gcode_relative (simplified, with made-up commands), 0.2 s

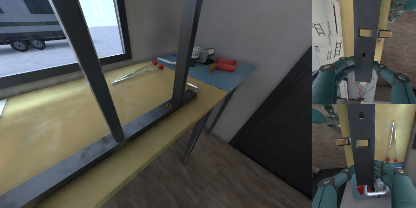R 400 -358 338, 8 -6 -99, 100 1 8, 35, tips 0 -26 145, 12 27 146, -12 27 146. L 394 441 342, 8 7 -99, -100 0 -8, 35, tips 0 26 145, 12 -26 146, -12 -26 146. Base. Head -40 40. Camera 174 -55 253, 59 -49 -64, -64 -77 0

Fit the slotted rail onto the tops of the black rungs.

T1 G91 G1 X-10.5 Y0.2 Z-1.0 A0.0 B0.0 C0.0 S20.5
T2 G91 G1 X-10.8 Y0.0 Z-0.8 A0.0 B0.0 C0.0 S20.5
